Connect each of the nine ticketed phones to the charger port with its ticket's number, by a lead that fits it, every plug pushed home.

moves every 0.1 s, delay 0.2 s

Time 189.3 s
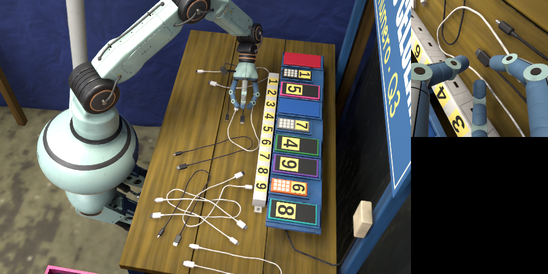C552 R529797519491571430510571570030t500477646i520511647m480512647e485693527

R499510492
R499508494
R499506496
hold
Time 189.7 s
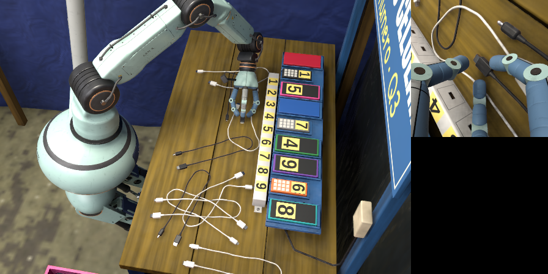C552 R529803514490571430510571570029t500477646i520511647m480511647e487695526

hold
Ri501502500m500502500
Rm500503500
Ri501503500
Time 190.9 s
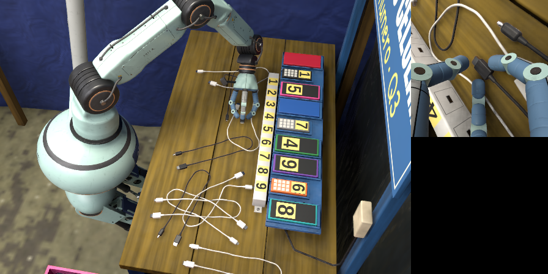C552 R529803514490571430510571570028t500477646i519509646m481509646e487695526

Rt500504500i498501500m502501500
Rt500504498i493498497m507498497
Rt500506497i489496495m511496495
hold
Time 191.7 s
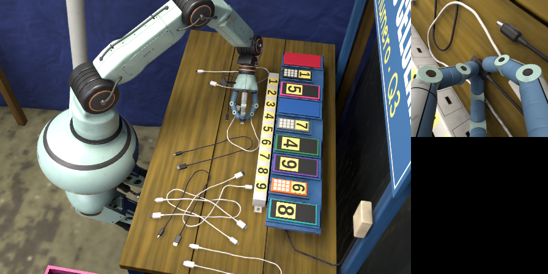C552 R529804514490571430510571570009t500491644i514504646m486504646e487695526

Rm510498496
hold
hold
hold
hold
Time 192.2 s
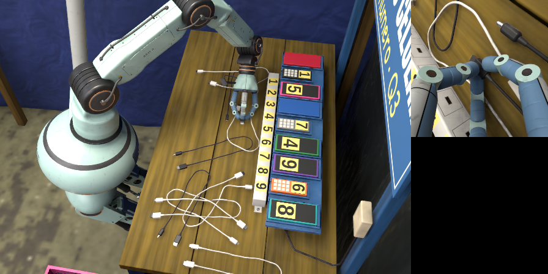C552 R529804514490571430510571570009t500491644i514504646m486504646e487695526

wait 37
R500501500
hold
R500501500
hold
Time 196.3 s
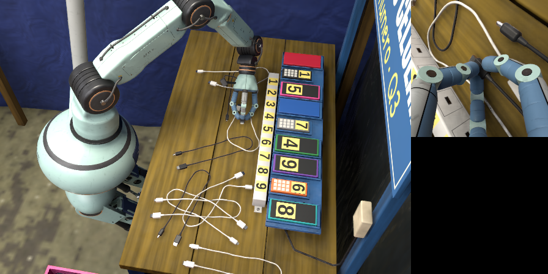C552 R529804514490571430510571570009t500491644i514504646m486504646e487696526

hold
Ri490499496
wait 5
R500493500t500502500i488498495m512497495
R500485500500498500500t500507497i482494491m518494491
R498476501500494500500t500508496i480493489m520493489
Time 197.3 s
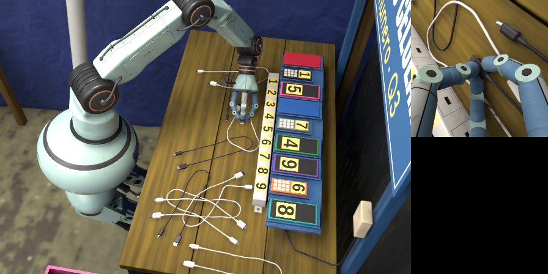C552 R529803514490571430510571570009t500491644i514504646m486504646e487695526

R497468503500490500500i480493489m520494489
R494459507500485500500
R492453510500480501500i480495489m520495489
R489453515500477501500
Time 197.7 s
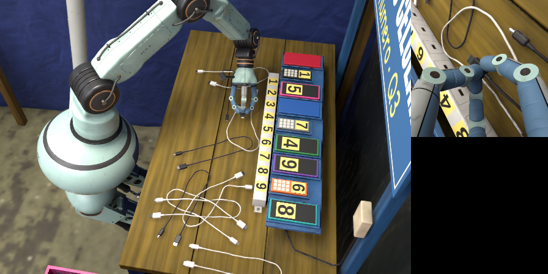C552 R528792515498571429502571571004t500496642i514501646m487501646e479683524

R488456520500476500500
R489462527500475500500
R491470533500474501500
R496483538500474501500
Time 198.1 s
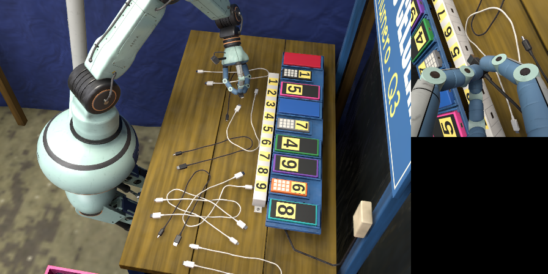C552 R524770525526571435474570566004t500496642i514501646m487501646e463666521

R502496540500475501500
R508512538500474501500
R512525532500474500500
R514535525501474500500
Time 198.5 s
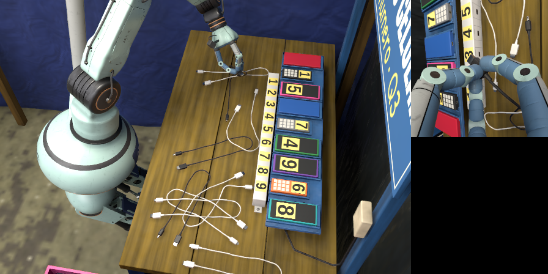C552 R525766540546571447452570553004t500496642i514501646m487501646e457663523

R516542520501474501500
R518545514501476501500
R520544510501478500500
R520538506501482500500
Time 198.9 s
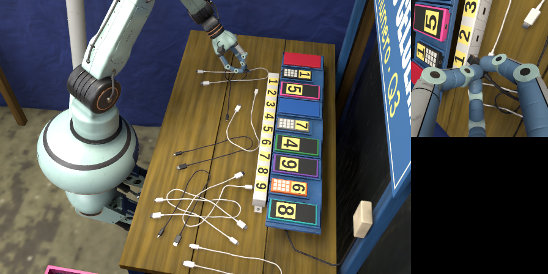C552 R532782551562572468435570531004t500496642i514501646m487501646e463670528

R519531502501487500500
R518522499501492500500
R515515498500495500500
R509507498
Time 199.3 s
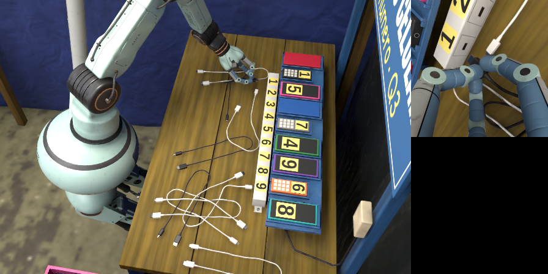C552 R541798554568572484429569514004t500496642i514501646m487501646e471678530

R504502499i479496489
hold
hold
R503500499502499501500
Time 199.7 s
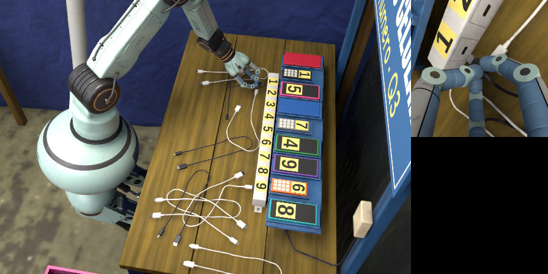C552 R544800553568572486429570512004t500496641i514501646m487501646e473680530

R506499498503498502500
R506499497503498502500
R506499498503499502500
R505500498
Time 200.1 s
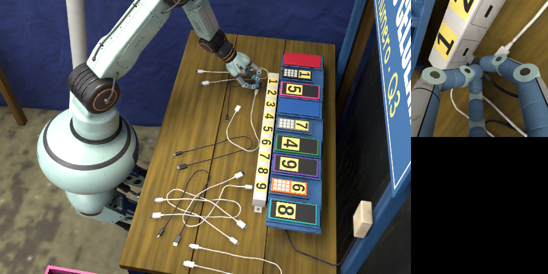C552 R545800553567573489428568513004t500496641i514501646m487501646e473679528

R504500499
R503500500
R503500500
hold
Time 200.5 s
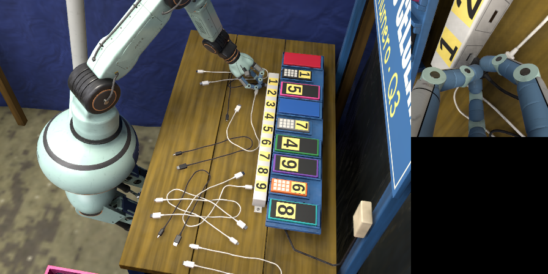C552 R547800552566575491427567514004t500496641i514501646m487501646e474679527

hold
hold
R502500499t500505496i476494485m524493485
Rt500506496i475493484m525492484
R503500499
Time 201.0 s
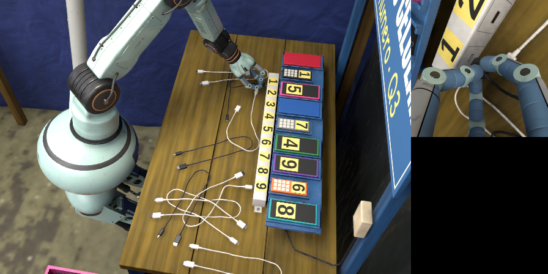C552 R548800552566575491427567514004t500497641i513501645m487501645e474679527

R503500499
hold
Rt500504498
hold
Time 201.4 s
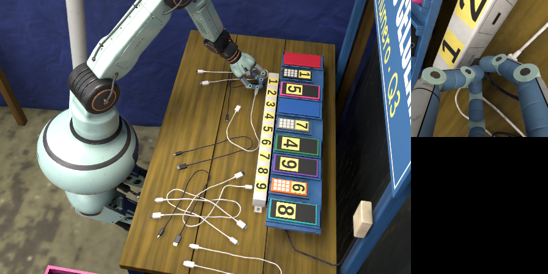C552 R548799552566575491427567514003t500498641i513501645m487501645e474679526

Ri475494485
hold
R503501499
R504501499
R505501499m526493484
R505501499500500500500
hold
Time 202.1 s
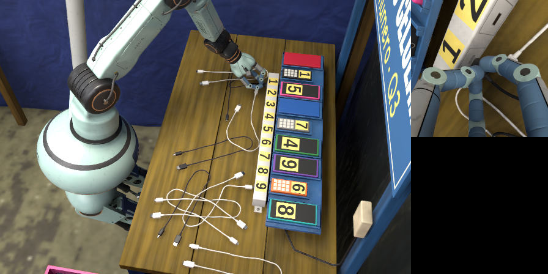C552 R548799552566575491427567514003t500498640i513501645m487501645e474679526

Rm525493484
Ri474494484
hold
R504501500
Ri475494485
R505502500
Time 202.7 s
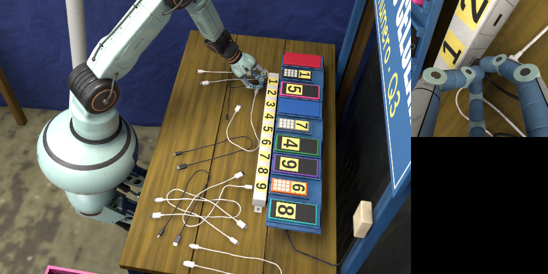C552 R548799552566575491426566514002t500498640i513502645m487502645e475679526

R506502499m526493484
R507501499t500502499
hold
hold
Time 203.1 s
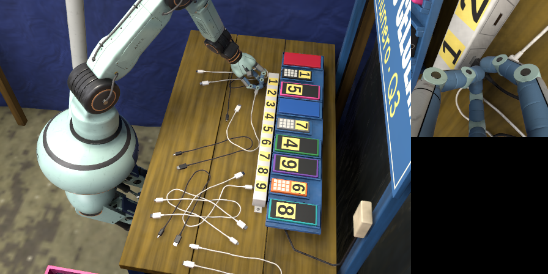C552 R549800552566575491426566514002t500499640i513502645m487502645e475679526

Ri474493484
hold
hold
R505501499
R506501499
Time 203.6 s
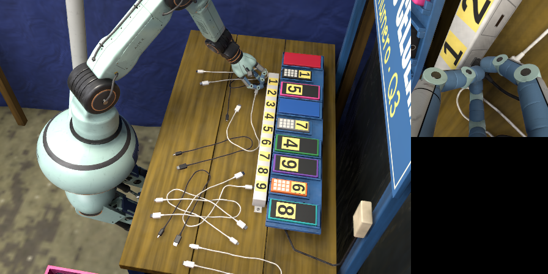C552 R549800552566575491426566514002t500498640i513502645m487502645e475679526

R506501499
R507501498
hold
hold
hold
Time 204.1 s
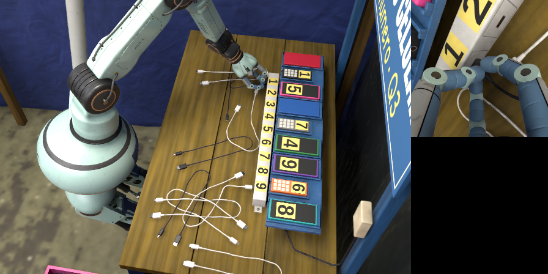C552 R550799552566575491426566514002t500498640i513502645m487502645e475679526

R502501500t500501499i484495491m516494491
R499500500t500501500i497499499m503499499
R499500500t500498500i501501500m499501500
R499500500t500499500
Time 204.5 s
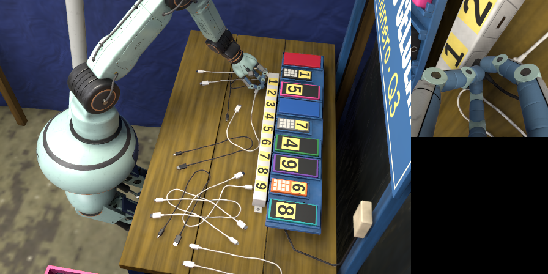C552 R549799552566575491426566514004t500498641i514502645m486502645e475679526

R498498501t500497500i502502500m499502500
R496495501t500499500i500501500m501501500
R494492499501501500500t500489503i506506500m495506500
R493490498502503501500t500486504i505507500m495506500
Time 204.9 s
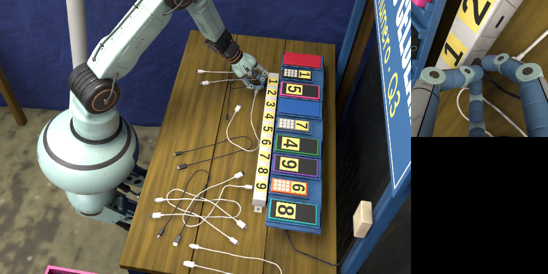C552 R549799552566575491427567514008t500496641i516503646m485503646e474678526

R494493497505508501500t500486505i503506501m496506501
R497495498508514501500t500491503i501504501
R498497498510518502500t500495502m499502501
R498497498512521503500t500497501
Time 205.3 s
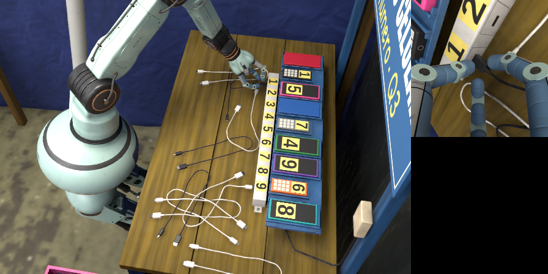C552 R546795551565576490428565524025t500482645i520510646m481509646e472675525

R497498498513523503500m500501500
R498498498513524503500
R498498498512523503500t500499500
R499497497512523503500
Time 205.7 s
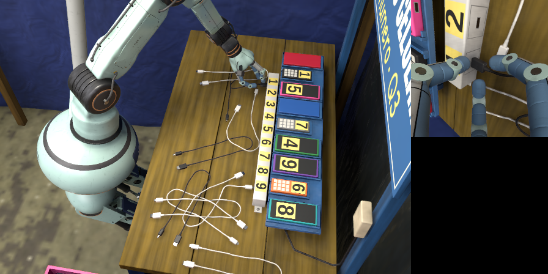C552 R545794550557580484439555557028t500478646i520511647m480511647e471674524

R499497497513523503500
R499498497513523503500
R499499497513523503500
R499498498512524503500
